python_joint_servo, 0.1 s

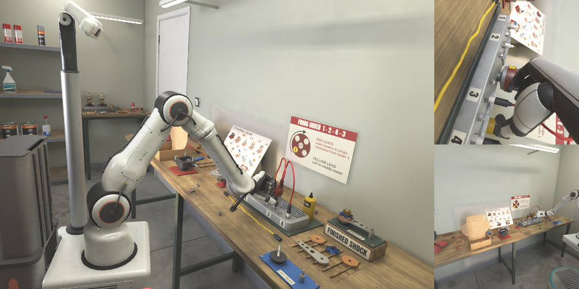R joints -14 28 114 -25 -41 -34, 758 236 103, 87 -7 -49, 12 99 7, 40, tips 20 25 169, 21 110 172, 9 62 105, -14 57 94, -30 56 84. Torso joints 519. Base. Camera 158 -833 681, 26 93 -27, 97 -25 8
arm.servo_j([-0.246, 0.485, 1.994, -0.440, -0.722, -0.602])
arm.gripper.move(0.040)
arm.move_thumb(0.020, 0.025, 0.169)
arm.move_index(0.021, 0.110, 0.172)
arm.move_middle(0.009, 0.062, 0.105)
arm.move_ring(-0.014, 0.057, 0.094)
arm.move_little(-0.030, 0.056, 0.084)
torso.move(0.519)
base.move(0.000, 0.000, 0.000)

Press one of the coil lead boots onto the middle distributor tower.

arm.servo_j([-0.298, 0.409, 2.106, -0.259, -0.728, -0.683])
arm.gripper.move(0.044)
arm.move_thumb(0.021, 0.021, 0.176)
arm.move_index(0.021, 0.112, 0.176)
arm.move_middle(0.009, 0.062, 0.106)
arm.move_ring(-0.014, 0.057, 0.093)
arm.move_little(-0.031, 0.056, 0.084)
